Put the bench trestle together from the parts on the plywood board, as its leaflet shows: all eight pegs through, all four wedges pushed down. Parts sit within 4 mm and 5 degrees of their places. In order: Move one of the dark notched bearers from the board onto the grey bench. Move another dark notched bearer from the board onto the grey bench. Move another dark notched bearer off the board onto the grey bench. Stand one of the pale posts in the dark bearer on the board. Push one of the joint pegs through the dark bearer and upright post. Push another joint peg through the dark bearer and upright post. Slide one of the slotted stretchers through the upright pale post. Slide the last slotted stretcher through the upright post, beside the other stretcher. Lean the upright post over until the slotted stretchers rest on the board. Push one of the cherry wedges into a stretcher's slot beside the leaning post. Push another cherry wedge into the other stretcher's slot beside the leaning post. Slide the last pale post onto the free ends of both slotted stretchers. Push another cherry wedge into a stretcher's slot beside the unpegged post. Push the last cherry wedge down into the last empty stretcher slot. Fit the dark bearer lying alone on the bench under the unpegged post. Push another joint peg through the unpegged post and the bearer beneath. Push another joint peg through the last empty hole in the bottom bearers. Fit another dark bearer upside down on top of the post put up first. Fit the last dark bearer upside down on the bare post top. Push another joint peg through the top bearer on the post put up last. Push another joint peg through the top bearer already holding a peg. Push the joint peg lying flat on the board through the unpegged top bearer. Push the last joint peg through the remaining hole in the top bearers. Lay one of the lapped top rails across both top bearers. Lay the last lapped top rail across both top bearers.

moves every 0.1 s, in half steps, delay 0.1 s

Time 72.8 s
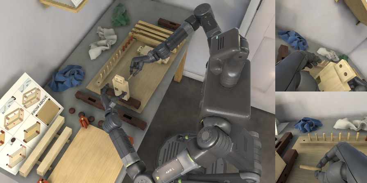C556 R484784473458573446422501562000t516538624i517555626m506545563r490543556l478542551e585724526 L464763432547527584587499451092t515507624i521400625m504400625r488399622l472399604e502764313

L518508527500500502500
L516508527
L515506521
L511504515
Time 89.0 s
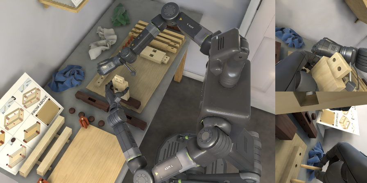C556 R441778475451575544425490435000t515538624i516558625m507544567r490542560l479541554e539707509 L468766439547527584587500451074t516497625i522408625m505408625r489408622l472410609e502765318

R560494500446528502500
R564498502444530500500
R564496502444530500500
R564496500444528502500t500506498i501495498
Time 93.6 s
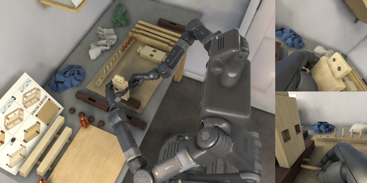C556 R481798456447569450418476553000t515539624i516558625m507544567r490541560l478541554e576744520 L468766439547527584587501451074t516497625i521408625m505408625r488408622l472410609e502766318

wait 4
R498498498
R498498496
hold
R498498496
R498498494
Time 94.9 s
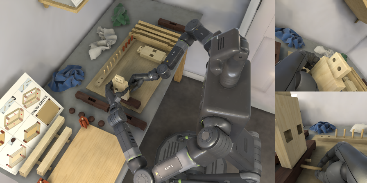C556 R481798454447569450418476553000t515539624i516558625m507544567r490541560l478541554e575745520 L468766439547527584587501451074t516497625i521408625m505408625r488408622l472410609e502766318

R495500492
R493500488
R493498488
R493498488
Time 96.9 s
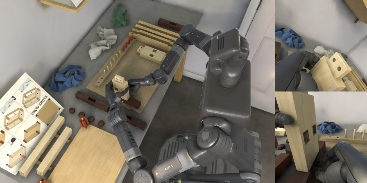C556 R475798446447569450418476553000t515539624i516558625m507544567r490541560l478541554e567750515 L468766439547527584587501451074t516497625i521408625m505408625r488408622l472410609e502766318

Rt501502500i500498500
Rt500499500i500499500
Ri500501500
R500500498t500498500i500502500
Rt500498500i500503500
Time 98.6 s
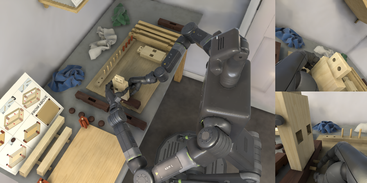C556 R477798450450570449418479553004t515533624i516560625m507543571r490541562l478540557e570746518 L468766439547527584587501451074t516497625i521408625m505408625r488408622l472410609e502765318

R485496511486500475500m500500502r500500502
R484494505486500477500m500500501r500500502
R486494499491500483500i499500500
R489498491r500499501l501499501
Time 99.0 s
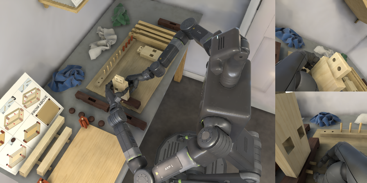C556 R475798452460572443416497554004t515533624i516561625m506543574r490541565l478540558e567740519 L468766439547527584587501451074t516497625i521408625m505408625r488408622l472410609e502765318

R491498487r500499501
R495498492500500498500
R502498502l500499501
R507500512500500500500 Lt496468496i500519500r499505500
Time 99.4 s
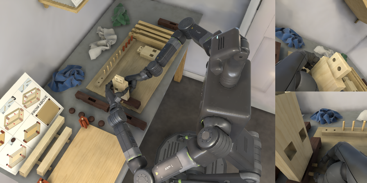C556 R474798450463572442416500554004t515533624i515561625m506543574r490540566l479539559e565740519 L468766439547527584587501451074t516497625i521408625m505408625r488408622l472410609e502765318

R509500515
R509498513
hold
hold
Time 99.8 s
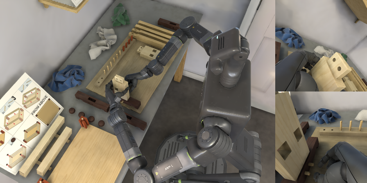C556 R475798453462572442416500554004t515533624i515561625m506543574r490540566l478539560e568739520 L468766439547527584587501451074t516497624i522408625m505408625r488408621l472410609e502765318

hold
R500484498
R500470498
R500460500
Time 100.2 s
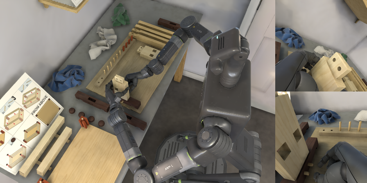C556 R476795453462572442416500554004t515533624i515561625m506543574r490540566l478539560e568738520 L468766439547527584587501451074t516497624i522408625m505408625r488408621l472410609e502765318

R500462500e499474508
R500474500
hold
hold
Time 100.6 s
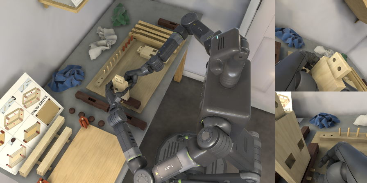C556 R476790453462572442416500554004t515533624i515561625m506543574r490540566l478539560e568735521 L468766439547527584587501451074t516497624i522408625m505408625r488408621l472410609e502766318

hold
Rt500499500i500502501m500500501
Rt500490502i500513503m500499510r500500503l501500501
Rt499474502i500524502m498512532r499502527l501498514
Rt500463500i503531500m497542547r497527551l499510538
Rt501468497i505530496m498555537r497559548l493542546
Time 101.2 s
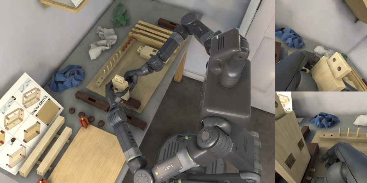C556 R476790453463572442416500554048t514508627i516586628m504557610r489544597l480537579e568735521 L468766439547527584587501451074t516497624i522408625m505408625r488408621l472410609e502766318

R500498498t501480496i505520496m500543516r499557526l492562527
Rm501522501r500532505l495549504
Rm500512499r500514498
Rr500509498l500510495 Li498519500r501506501
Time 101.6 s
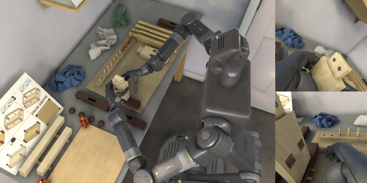C556 R476790453463572442416500554096t515488623i521603625m504602625r487600623l472599605e568735521 L468766439547527584587501451074t516497624i522408625m505408625r488408621l472410609e502766318

hold
hold
R505498512504494500500t500509501i500497500m500495500r500495500l500496502 Lr500504500
R510496529508486501500t500514501i500491500m500489500r500489500l500491504
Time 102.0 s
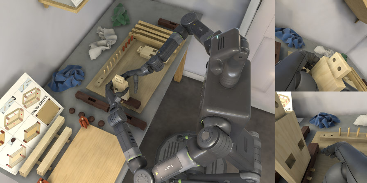C556 R476790453463573442415499553096t516490623i521602625m504605625r488605621l472601604e568734521 L468766439547527584587501451074t516497624i521408625m505408625r488408622l472410609e502766318

R522494559514474503500t499515501i500490500m500487500r500488500l500490505
R529492578518464505500t499513500i500492499m500487500r500488500l500489503
R529492576518466505500t500513500i500492499m500487500r500488500l500488501
R522492561514472505500t500514500i500489500m500488500r500488500l500488500
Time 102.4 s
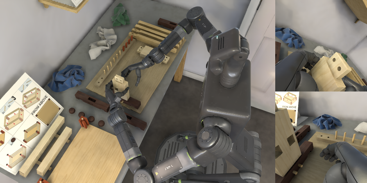C556 R481790467473578444406492534064t515509624i521589625m504588625r488589621l473584610e578725525 L468766439547527584587501451074t516497624i521408625m505408625r488408622l472410609e502766318

R519494549512476503500t500512500i500488500m500488500r500488500l500489500
R517494547512476501500t500510500i500488500m500488500r500488500l500490500
R517492545512478501500t500509500i500488500m500488500r500488500l500495500
R512494535510484503500t500499500i500499500m500501500r500495500l500501500
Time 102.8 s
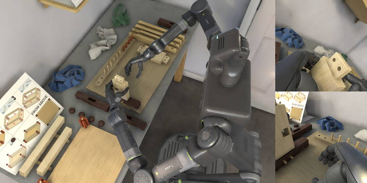C556 R485789476480582446402488518035t515523624i521574625m504572625r488573622l472571609e579714526 L468766439547527584587501451074t516497624i521408625m505408625r488408622l472410609e502766318

R510496525508488501500t501508498i500495499m500499499r500495500l500499500
R507496520506490502500t500501500i500497500m500497500r500498500l500498500
R505494520506490502500t500502500i500496500m500496500r500497500l500497500e490466497
R507498518504490500500i500497501m500496501r500499500e502490502
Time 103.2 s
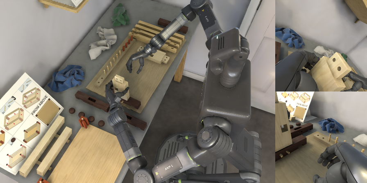C556 R487788482482584449402485510029t515526624i520570625m504569625r488569621l472570609e578706526 L468766439547527584587501451074t516497624i521408625m505408625r488408622l472410609e502766318

R509498515504490500500t501509498i500496499m500499500e510504503
R509498521506490500500t502520495i500490498m500496499e516508505
R511500521506490500500t500501500i500498500m500499500e516506503
R509498519506492500500t499492502i501503501e510502501
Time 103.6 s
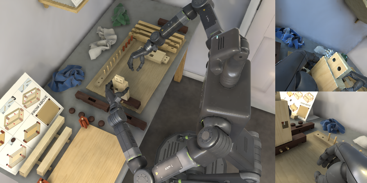C556 R489788486486585450401485503011t516538621i520562624m504566625r488568621l472570609e580707526 L468766439547527584587501451074t516497624i521408625m505408625r488408622l472410609e502766318

R507496518506492502500t499488503
R507496518506490502500
R512496533508484501500i500501500e518506505
R525492566516468505500e534520504 Le502502498
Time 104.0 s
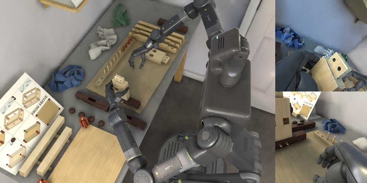C556 R490788490488587453401484495026t515527624i521567625m504567625r488568621l472570609e583707527 L468766439547527584587501451074t516497624i521408625m505408625r488408622l472410609e502766318

R539488600524454506500e542532505 Le502502500
R546488617528446506500e534534504 Le502502500
R548488621530444506500e516526499
R548490617530444506500
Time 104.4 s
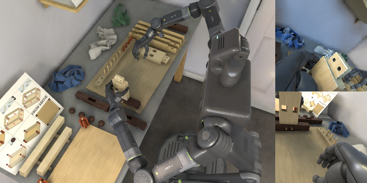C556 R499786512498594467410484460026t515526624i521568625m504567625r488568621l472570609e589713527 L468766439547527584587501451074t516497624i521408625m505408625r488408622l472410609e502766318

R548488615530444506500
R548488611530444506500
R546488609528446506500
R541488601526448506500
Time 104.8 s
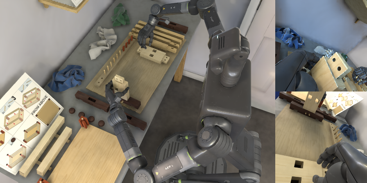C556 R509784536502599487431492428026t515526624i521568625m504567625r488568621l472570609e585714527 L468766439547527584587501451074t516497624i521408625m505408625r488408622l472410609e502765318

R534490586522456506500
R524492560516468505500
R515496537512480501500
R505496516506490500500
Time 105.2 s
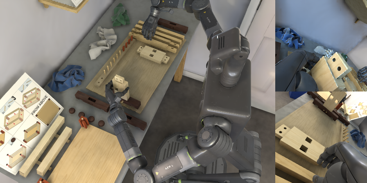C556 R515783550500600499450499414026t515526624i521568625m504567625r488568621l472570609e579714526 L468766439547527584587501451074t516497624i521408625m505408625r488408622l472410609e502765318

hold
R498498496
hold
hold
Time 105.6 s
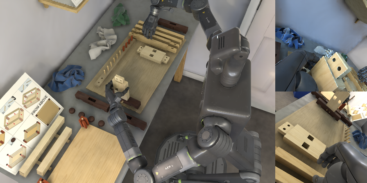C556 R515783551500600500451500413026t515526624i521568625m504567625r488568621l472570609e578714526 L468766439547527584587501451074t516497624i521408625m505408625r488408622l472410609e502765318

hold
R500504498
R500514498
R500524498
R500530498
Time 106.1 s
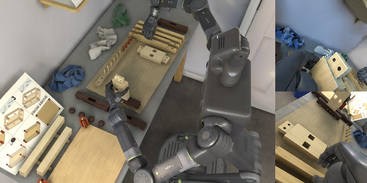C556 R514786551500600500451500413026t515526624i521568625m504567625r488568621l472570609e577715526 L468766439547527584587501451074t516497624i521408625m505408625r488408622l472410609e502765318

R500532498
R500530498
R500524498
R500518498
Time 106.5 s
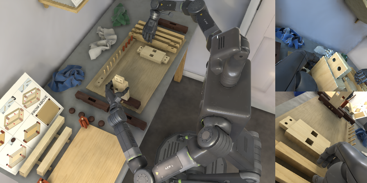C556 R515792551500600499451500413026t515526624i521568625m504567625r488568621l472570609e575718526 L468766439547527584587501451074t516497624i521408625m505408625r488408622l472410609e502765318

R500512498
R500508498
hold
hold
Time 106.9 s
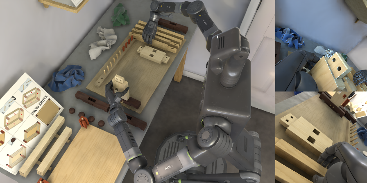C556 R514795551500600500451500413026t515527624i521568625m504567625r488568621l472570609e574719525 L468766439547527584587501451074t516497624i521408625m505408625r488408622l472410609e502765318

hold
Rt500505500i500495500m500495500r500495500l500495500
hold
Rt500505500i500495500m500495500r500495500l500494500
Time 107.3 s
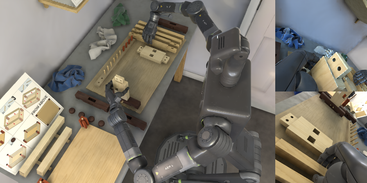C556 R514795551500600500451500413019t515530624i521564625m504563625r488564622l472566609e574719525 L468766439547527584587501451074t516497624i521408625m505408625r488408622l472410609e502765318

Rt500499500i500495500m500495500r500495500l500494500
Rt500501500i500499500m500499500r500494500l500494500
Rt500509498i499497499m500498499
Rt501519494i499494497m500498498r500499499
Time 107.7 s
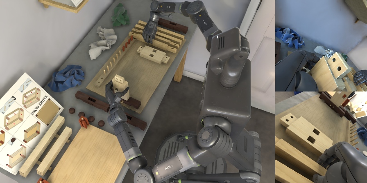C556 R514795551500600500451500413017t515529625i521562626m504562626r487560622l472559609e574719525 L468766439547527584587501451074t516497624i521408625m505408625r488408622l472410609e502765318

Rt502523492i499491497m500496498r500497499
Rt502521493i500491497
Ri500489497m501494498
hold
Rr501496498
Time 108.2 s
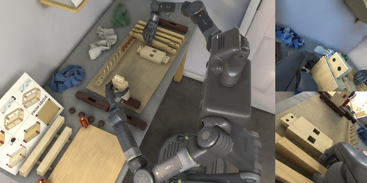C556 R514795551500600500451500413015t516532624i521562625m504561625r487560622l472559609e575719525 L468766439547527584587501451074t516497624i521408625m505408625r488408622l472410609e502765318

Rt501519493
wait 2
Re508510499
hold
Re512520499
Rt500519493r500498499e510524499
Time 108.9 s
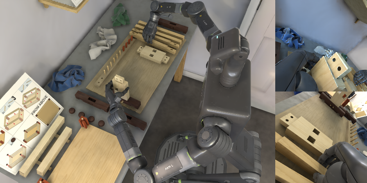C556 R514795551500600500451500413015t516532624i521562626m504561625r488560622l472559609e576721526 L468766439547527584587501451074t516497624i521408625m505408625r488408622l472410609e502766318

hold
Re508522497
L500506498
Re510528495
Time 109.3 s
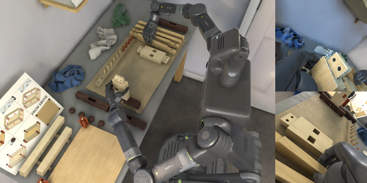C556 R514795551500600500451500413015t516532624i521562626m504561625r487561621l472559609e577725525 L468766439547527584587501451074t516497624i521408625m505408625r488408622l472410609e502766318

L502508498
Re506526496
Re502522496
Re504526494
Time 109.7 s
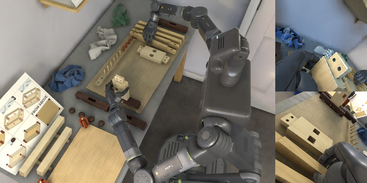C556 R514795551500600500451500413015t516532624i521562626m504561625r487561621l472559609e578730525 L468766439547527584587501451074t516497624i521408626m505408625r488408622l472410609e502766318

Rt499519494e502524494
Re500524494
Re499526492
Re499526492
